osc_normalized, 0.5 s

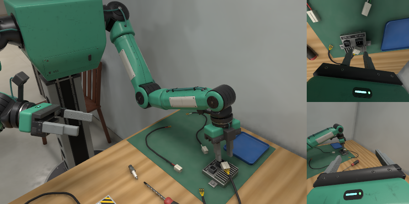R 597 -159 1158, 65 74 -15, 73 -57 36, 110. L 758 244 931, 25 0 -97, 24 97 7, 36. Camera 1061 -300 1499, -67 52 -53, 62 79 0

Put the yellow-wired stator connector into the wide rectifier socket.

[0.001, 0.002, 0.000, 0.000, 0.000, 0.000, -1.00, 0.091, -0.030, -0.051, 0.105, 0.530, -0.317, 0.35]
